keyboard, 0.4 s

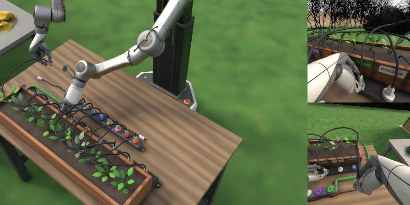R -501 1139 1204, 43 88 -22, -87 33 -36, 2, tips 16 38 134, 17 63 135, 7 49 67, -11 47 60. L -426 1273 1014, -55 83 -6, -4 5 100, 12, tips 16 -32 134, 17 -72 135, 7 -48 72, -11 -44 65. Base. Camera 1340, 1 77 64, 100 -2 0

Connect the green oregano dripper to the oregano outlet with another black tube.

R> x2 L> d2 r4 index 0 1 0 middle 0 -1 4 ring 0 0 4
